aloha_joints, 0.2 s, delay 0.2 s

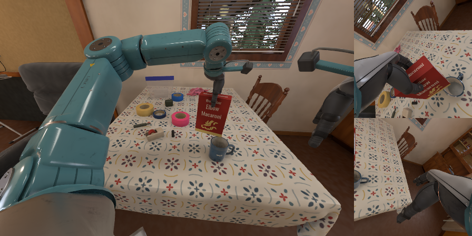R joints 125 6 -76 81 -110 99 -109, 581 23 310, 0 0 -100, 100 0 0, 96, tips 15 -12 123, 21 106 124, 4 106 125. L joints -33 130 67 100 82 -85 74, 595 308 279, -1 0 -100, -88 -47 1, 39, tips 15 -17 125, 24 -71 125, 6 -71 126. Torso joints 153. Camera 197 68 480, 54 64 -54, 77 -64 0
[-0.568, 2.267, 1.170, 1.754, 1.423, -1.484, 1.292, 0.41, 0.015, -0.017, 0.125, 0.024, -0.071, 0.125, 0.006, -0.071, 0.126, 2.185, 0.106, -1.319, 1.411, -1.920, 1.724, -1.905, 1.00, 0.015, -0.012, 0.123, 0.021, 0.106, 0.124, 0.004, 0.106, 0.125, 0.153]

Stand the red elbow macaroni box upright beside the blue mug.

[-0.728, 2.334, 1.162, 1.372, 1.460, -1.206, 0.857, 0.25, 0.016, -0.039, 0.120, 0.023, -0.062, 0.123, 0.006, -0.060, 0.123, 2.185, 0.106, -1.318, 1.412, -1.919, 1.725, -1.904, 1.00, 0.015, -0.012, 0.123, 0.021, 0.106, 0.124, 0.004, 0.106, 0.125, 0.154]
